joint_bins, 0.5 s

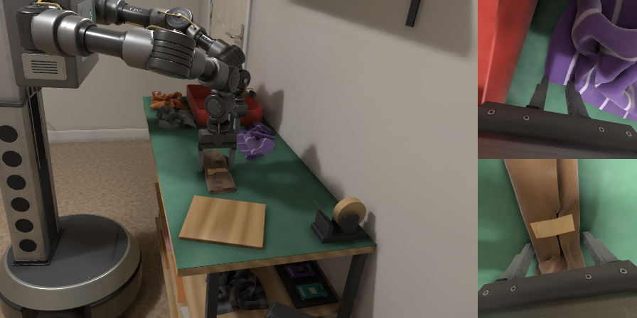R joints 91 32 -114 90 -66 1 50, 547 -271 16, 0 0 -100, -99 -14 0, 86. L joints 88 -14 -131 38 -61 30 -9, 639 34 13, 0 0 -100, 36 -93 0, 30. Torso joints 677. Base. Camera 421 -1403 608, 15 88 -44, 99 -13 8

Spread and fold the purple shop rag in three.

128 128 128 128 128 128 127 165 126 123 123 120 129 134 127 45 128 128 128 128
